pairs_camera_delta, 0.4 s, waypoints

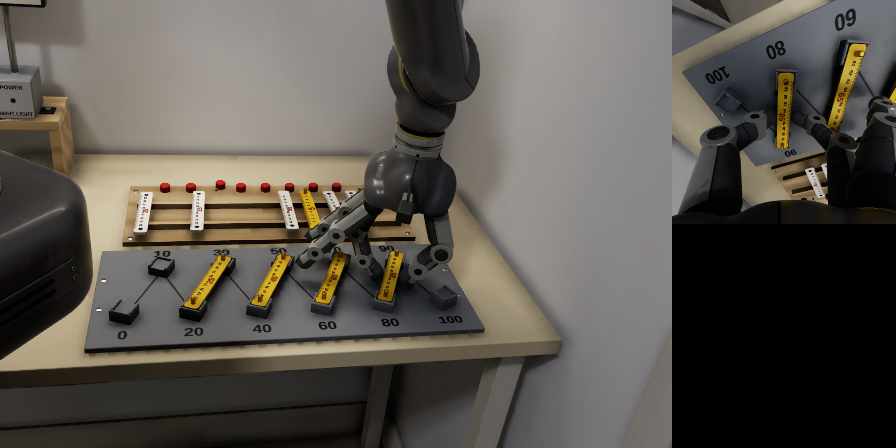R 75 59 894, -12 85 51, -97 -22 13, 20, tips 0 -23 176, 30 113 166, 0 20 178, -30 117 164. Camera 520, 10 -86 -50

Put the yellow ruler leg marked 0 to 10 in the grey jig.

position x=-11 y=-40 z=+1 rotation rx=+0.2 ry=-1.5 rz=-0.9 grip=+5 thumb thumb_x=+0 thumb_y=-2 thumb_z=+0 index index_x=+0 index_y=+10 index_z=-8 middle middle_x=+0 middle_y=+2 middle_z=+0 ring ring_x=+0 ring_y=+7 ring_z=-6
